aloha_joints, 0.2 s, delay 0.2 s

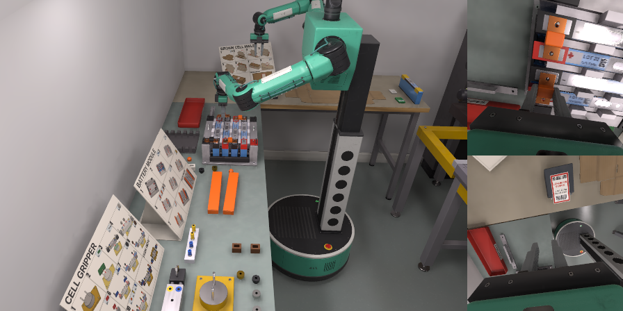R joints 53 103 -61 127 -88 80 116, 358 -507 350, -1 0 -100, -100 0 1, 26. L joints 63 4 -88 76 64 -84 73, 553 -89 137, -1 1 -100, 0 100 1, 30. Torso joints 865. Base. Camera 445 1734 1056, 2 -84 -55, -100 -3 1
[1.102, 0.070, -1.533, 1.330, 1.122, -1.471, 1.274, 0.27, 0.920, 1.795, -1.058, 2.213, -1.539, 1.395, 2.022, 0.24, 0.865, 0.000, 0.000, 0.000]

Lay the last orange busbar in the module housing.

[1.088, 0.067, -1.538, 1.312, 1.110, -1.456, 1.265, 0.16, 0.920, 1.796, -1.058, 2.213, -1.538, 1.395, 2.022, 0.24, 0.865, 0.000, 0.000, 0.000]
